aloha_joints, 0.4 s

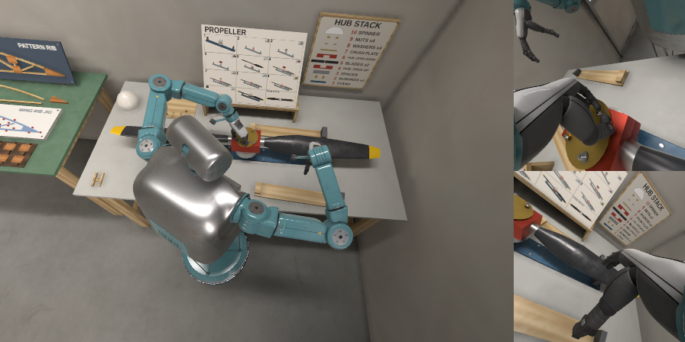R joints 77 69 -39 126 79 -90 35, 450 -289 293, 0 0 -100, 97 26 0, 96, tips 15 -22 118, 21 115 118, 4 117 120. L joints 110 40 -106 110 116 -46 -36, 426 65 169, 1 0 -100, 8 100 0, 8, tips 23 -31 107, 18 -62 109, 6 -45 63. Torso joints 275. Base. Camera -155 -367 1199, 42 23 -88, 55 -83 4
[1.926, 0.695, -1.854, 1.921, 2.031, -0.810, -0.634, 0.08, 0.023, -0.031, 0.107, 0.018, -0.062, 0.109, 0.006, -0.045, 0.063, 1.339, 1.209, -0.674, 2.200, 1.379, -1.563, 0.619, 1.00, 0.015, -0.022, 0.118, 0.021, 0.115, 0.118, 0.004, 0.117, 0.120, 0.275, 0.000, 0.000, 0.000]

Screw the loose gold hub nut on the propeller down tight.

[1.927, 0.695, -1.857, 1.925, 2.025, -0.806, -0.623, 0.14, 0.016, -0.026, 0.106, 0.017, -0.065, 0.107, 0.006, -0.044, 0.073, 1.339, 1.210, -0.674, 2.201, 1.380, -1.562, 0.619, 1.00, 0.015, -0.023, 0.118, 0.021, 0.115, 0.118, 0.004, 0.117, 0.120, 0.275, 0.000, 0.000, 0.000]
